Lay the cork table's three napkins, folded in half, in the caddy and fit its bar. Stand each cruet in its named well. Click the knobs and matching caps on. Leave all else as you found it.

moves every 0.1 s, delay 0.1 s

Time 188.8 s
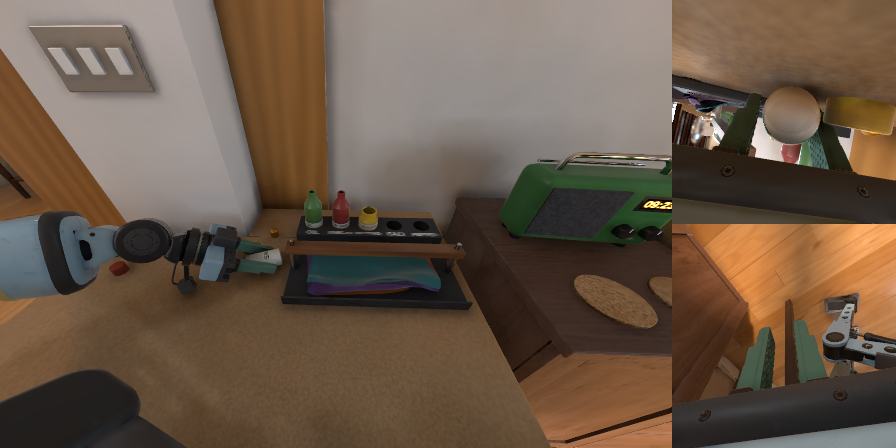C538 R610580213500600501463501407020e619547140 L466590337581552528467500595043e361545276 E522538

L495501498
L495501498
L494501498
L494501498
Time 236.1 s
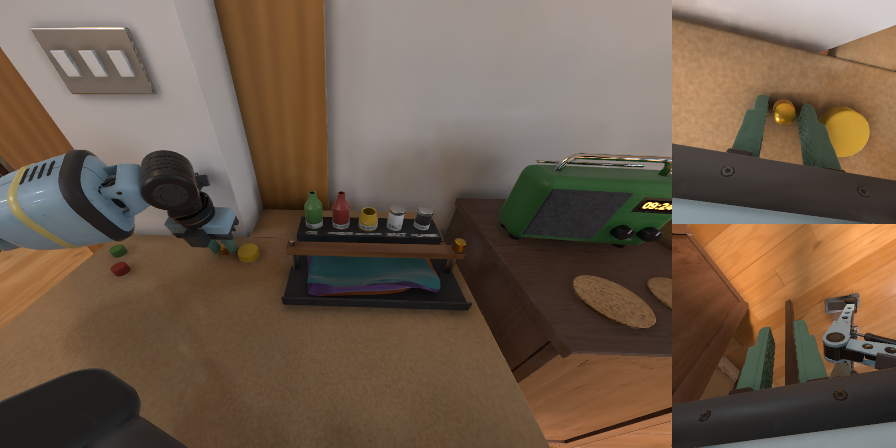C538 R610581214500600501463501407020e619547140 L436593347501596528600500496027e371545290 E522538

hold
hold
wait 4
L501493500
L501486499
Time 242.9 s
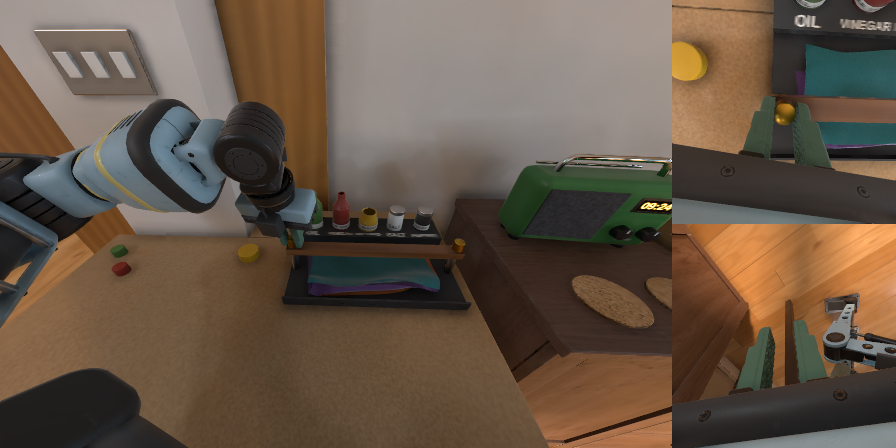C538 R610581214500600501463501407020e619548140 L480574333507596528598499479018e401538314 E522538

L500501500
L500498500
hold
hold
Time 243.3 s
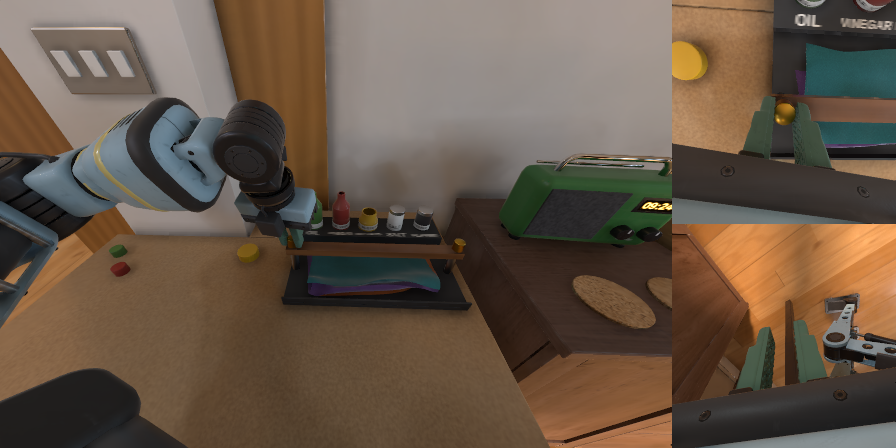C538 R610581214500600501463501407020e619547140 L480574332506596527598500479018e401538313 E522538

hold
hold
hold
L500500500
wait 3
L500500500500500500512
hold
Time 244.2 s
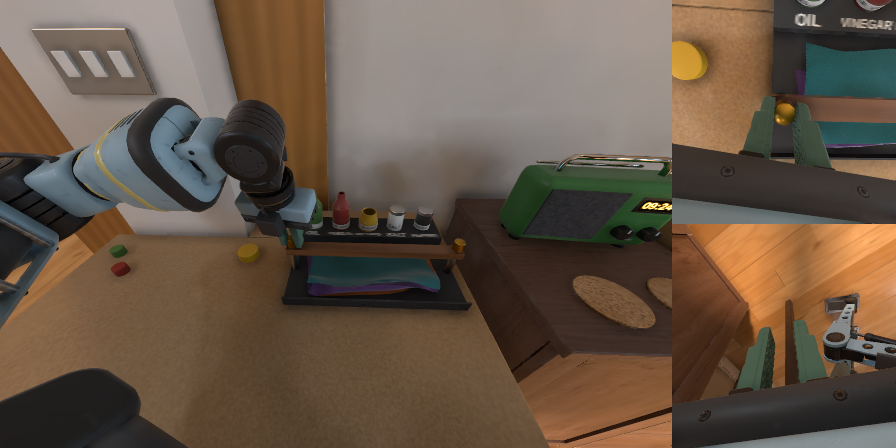C538 R610581214500600501463501407020e619547140 L480574333506596527598500479021e401538313 E522538

hold
hold
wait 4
L500492499500500500530
L498485500
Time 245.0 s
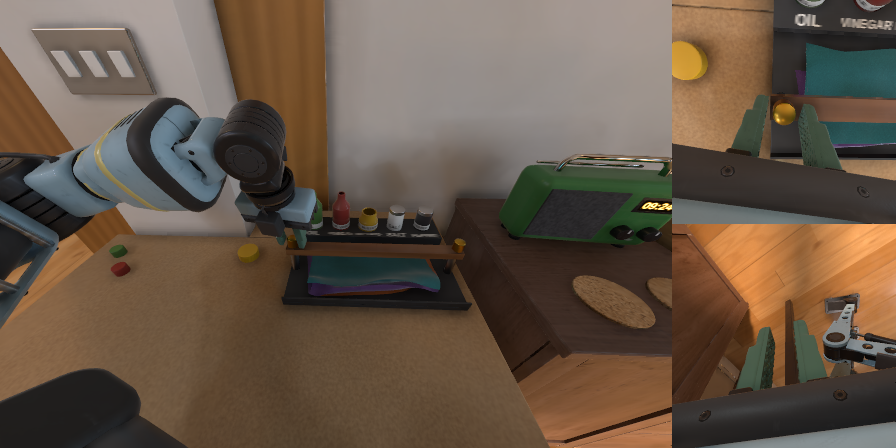C538 R610581214500600501463501407020e619547140 L480573332506596527598500479031e401538313 E522538

L489484503500498501500
L480489506499497501500
L474495509499496500500
L471499510499495500500
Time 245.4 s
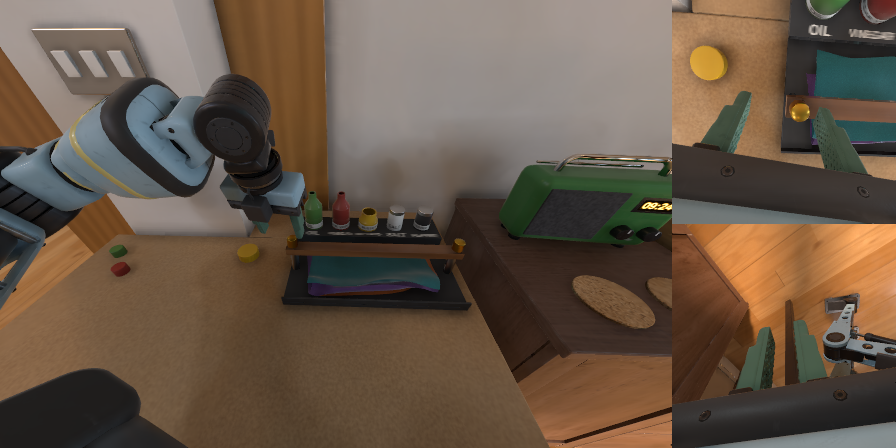C538 R610581214500600501463501407020e619547140 L474567334505596526598500482060e399536312 E522538

L470503511498494500500
L470506511498495500500
L471511510499495500500
L473515509499495501500e479504486
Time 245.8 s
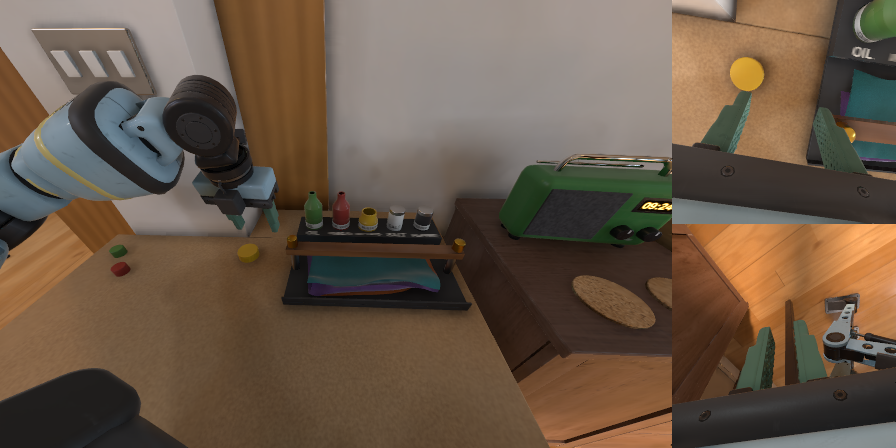C538 R610581214500600501463501407020e619547140 L461569339503597525599499490060e389538307 E522538

L477520508499496501500
L482523508500497500500
L488524505500498500500
L492521503
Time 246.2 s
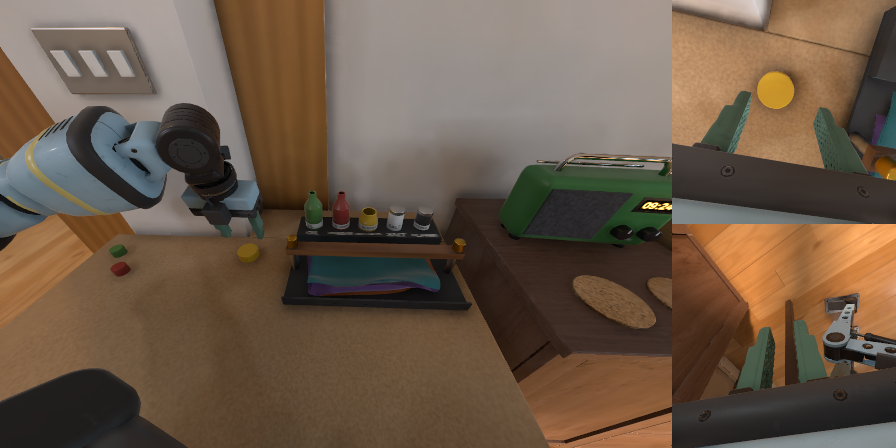C538 R610581214500600501463501407020e619547140 L452578342501597524600500495060e382541301 E522538

L496516502
L498511501
L500506500
hold
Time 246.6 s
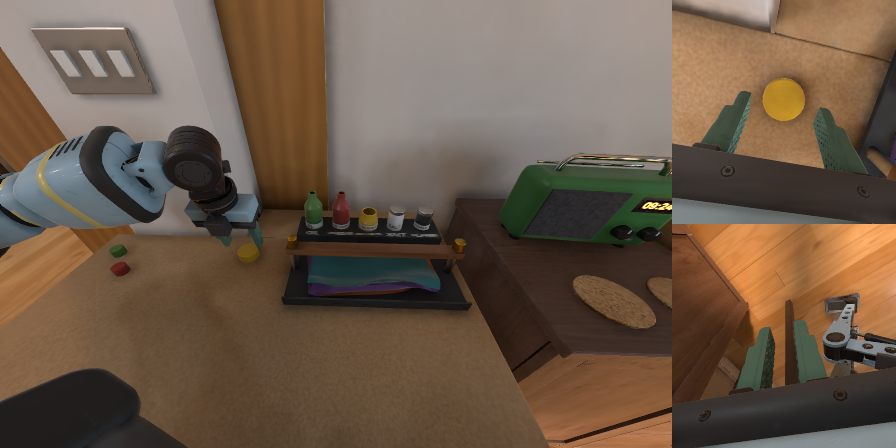C538 R610581214500600501463501407020e619547140 L450584343501597524600500496060e380543299 E522538

hold
hold
L500503500
L500507501
L501511502500499500500
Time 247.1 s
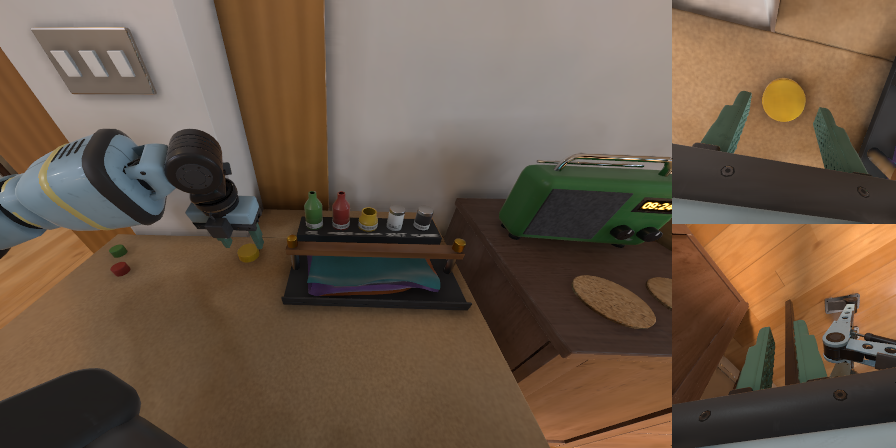C538 R610581214500600501463501407020e619547140 L450585343501597524600500496060e380543299 E522538

L501513503
L501513503
L500511502
L500508501
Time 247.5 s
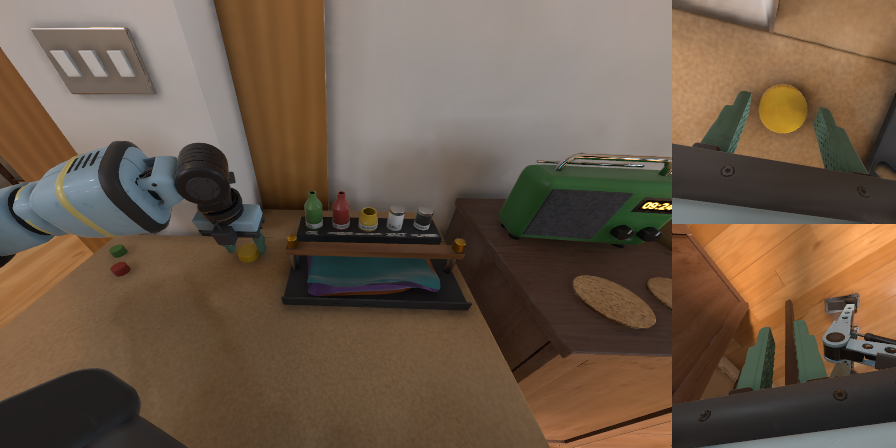C538 R610581214500600501463501407020e619547140 L450591344501597524600500497060e380545300 E522538

L500506501
hold
hold
hold
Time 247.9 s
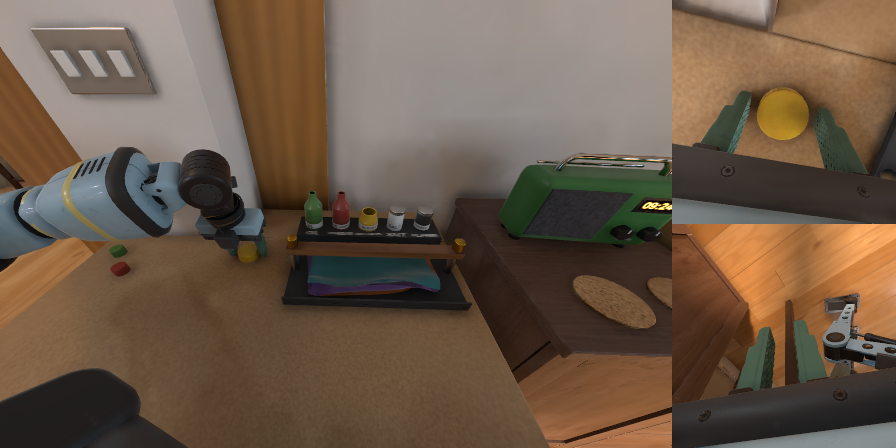C538 R610581214500600501463501407020e619547140 L451593344501597524600500497060e380546300 E522538

L500500500500500500460
L500500500500500500460
L500500500500500500460
L500500500500500500460
L500500500500500500490
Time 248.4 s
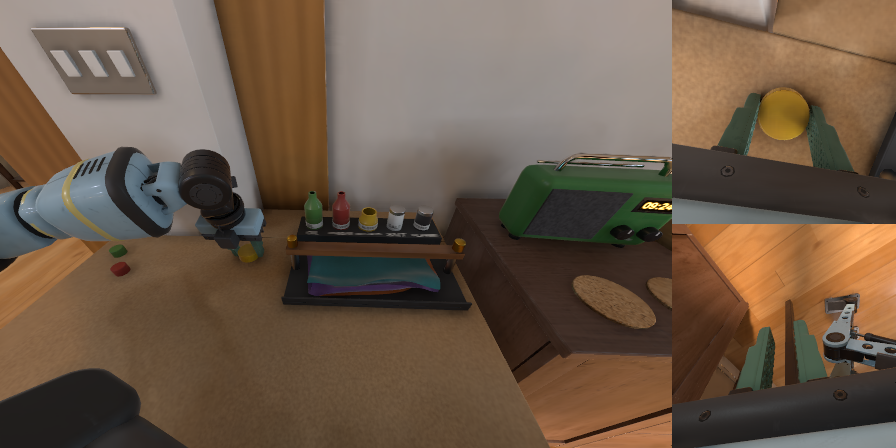C538 R610581214500600501463501407020e619547140 L451593344501597524600500497044e380546300 E522538

L500500500500500500490
L500500500500500500490
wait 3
L500493500
L500485500
L502477499
L504471499e504489504
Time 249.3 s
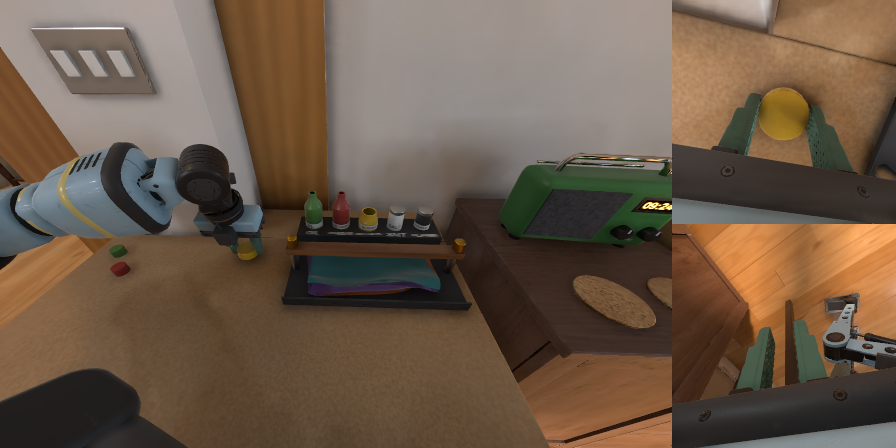C538 R610581214500600501463501407020e619547140 L450590344501597524600500497043e380545300 E522538

L508469500500501500500e509486507
L513470500
L517473499
L520476499500501500500
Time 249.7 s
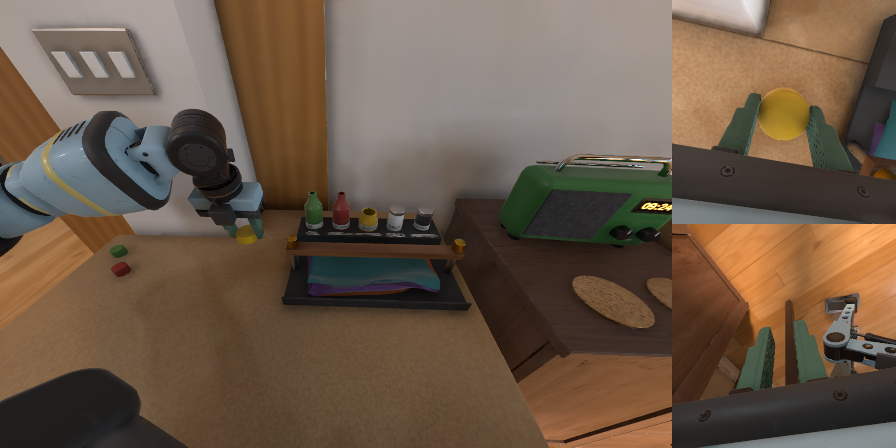C538 R610582214500600501463501407020e619547140 L454577344501597524600500496043e384541303 E522538

L524479499
L528483499500501500500
L530487500500502500500
L531490500
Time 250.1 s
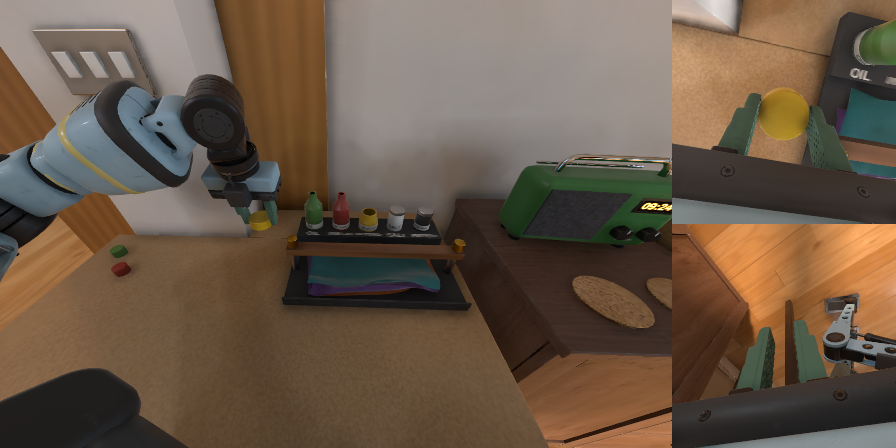C538 R610582214500600501463501407020e619547140 L464568344501597524600500494043e393537309 E522538

L531492500501501500500
L531493500501501500500e528491511
L532495500e529491510
L533496500500501500500e528488508
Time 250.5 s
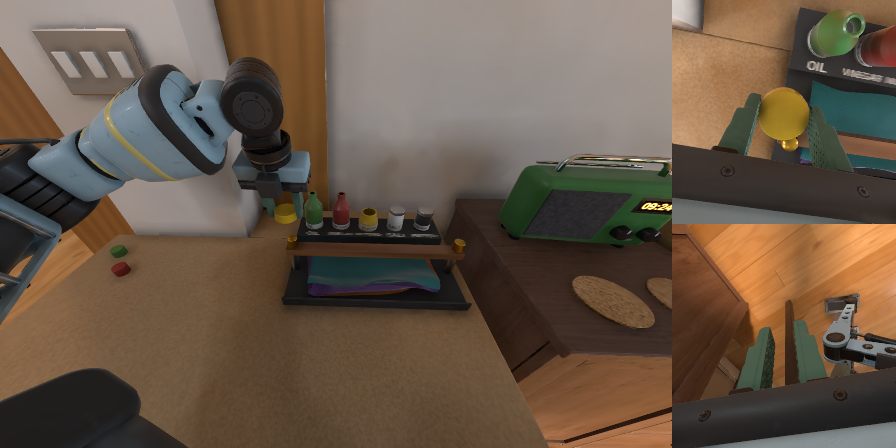C538 R610581214500600501463501407020e619547140 L478564344502597524600500492043e405534314 E522538

L533498501500502500500e527485506
L532499501e526489505
L532500502
L532500504
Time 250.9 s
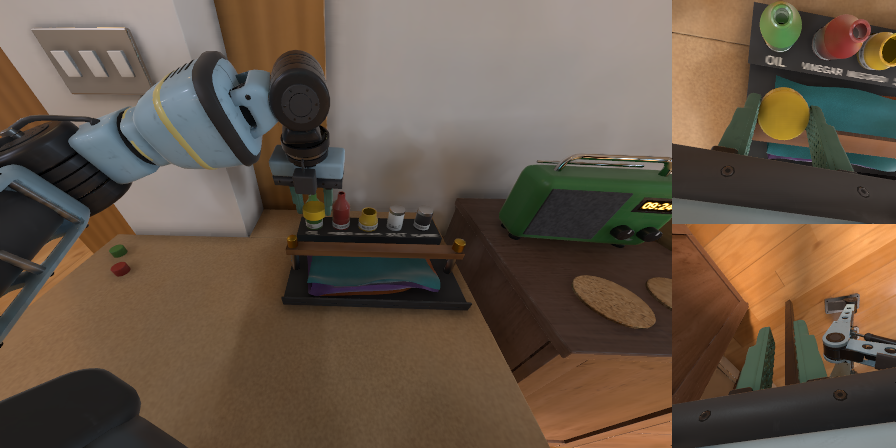C538 R610581214500600501463501407020e619547140 L492563344502597524600500491043e417529317 E522538

L532501506500501500500
L532501507
L531501509
L530501512
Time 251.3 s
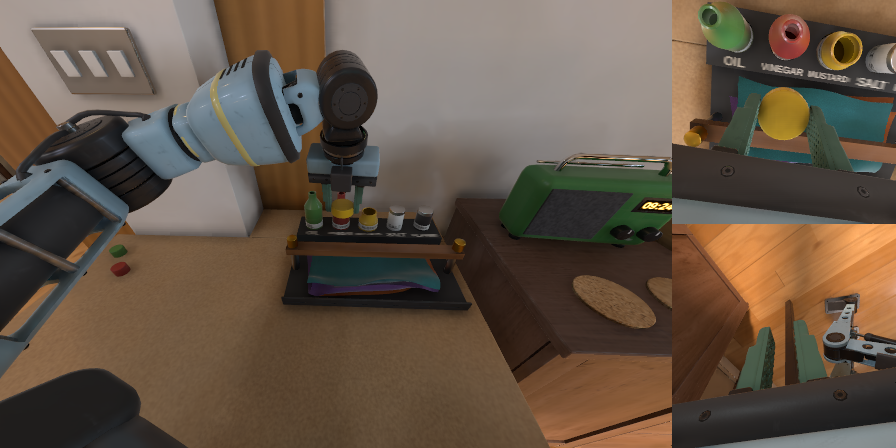C538 R610581214500600501463501407020e619547140 L506563346502597524599500490043e431528319 E522538

L526503517
L521505522
L516507526e520500497
L512510526
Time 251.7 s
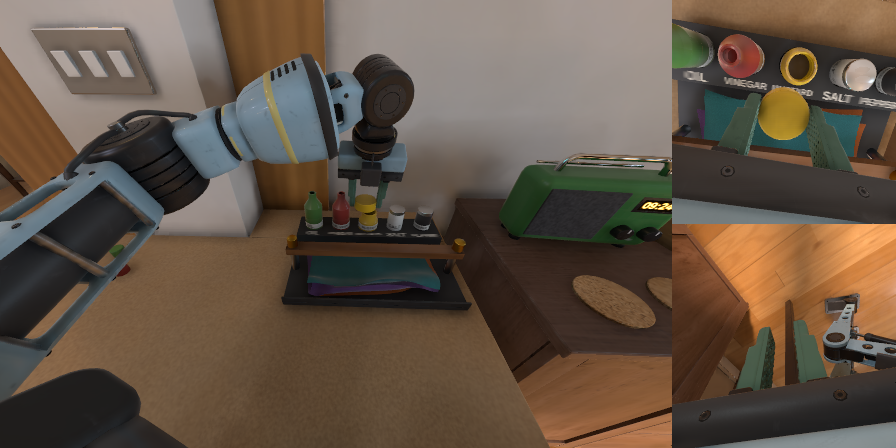C538 R610581214500600501463501407020e619547140 L517565354502597524599501490043e444529319 E522538

L507514520
L503518513
L500515506
L500511502
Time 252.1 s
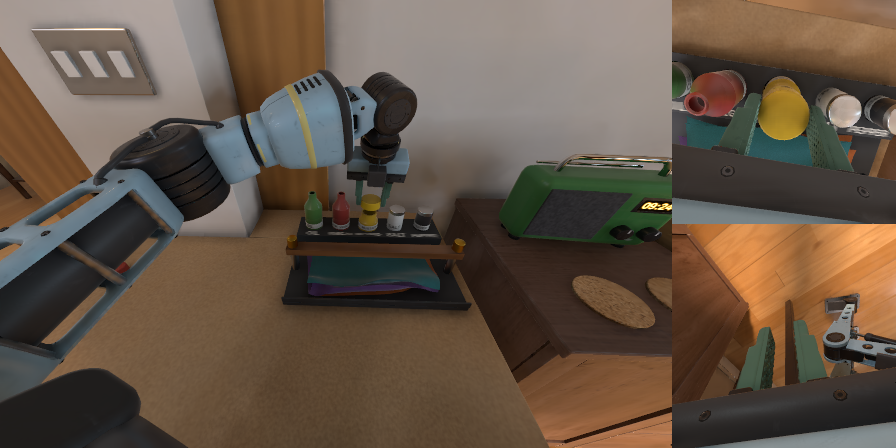C538 R610581214500600501463501407020e619547140 L521571362502597524599501490043e450531318 E522538

hold
L500501500
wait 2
L499501500
L499502499
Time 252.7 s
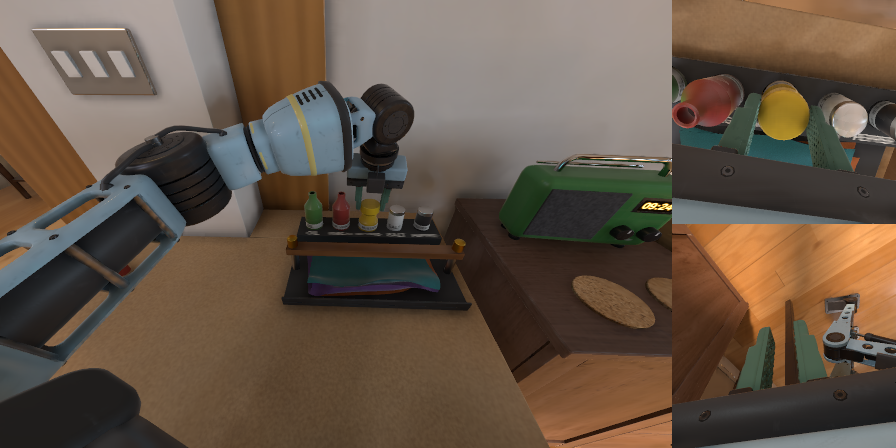C538 R610581214500600501463501407020e619547140 L521574363502597524599500490043e450533319 E522538

L499503499
L500503500
L500503500
L500504500
